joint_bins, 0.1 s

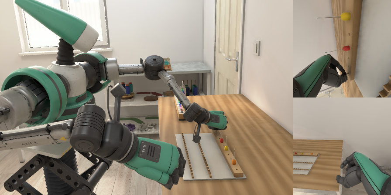R joints -32 87 51 98 117 -57 14, 512 -388 210, 1 60 -80, 100 -3 -1, 13, tips 15 27 124, 15 67 126, 6 44 74, -10 41 66, -21 39 60. L joints 103 25 -118 82 38 -89 52, 631 250 44, -4 81 -58, -100 -3 2, 2, tips 16 -35 125, 16 -58 126, 7 -44 68, -10 -41 60, -21 -41 55. Torso joints 200. Base. Camera 603 -880 522, -24 93 -28, 97 24 -5

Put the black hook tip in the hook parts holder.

128 128 128 128 128 128 128 36 128 128 128 128 128 128 128 128 128 128 128 128 128 128 128 127 128 128 127 128 128 128 0 128 128 128 128 128 128 128 128 128 128 128 128 128 128 128 128 128 128 128
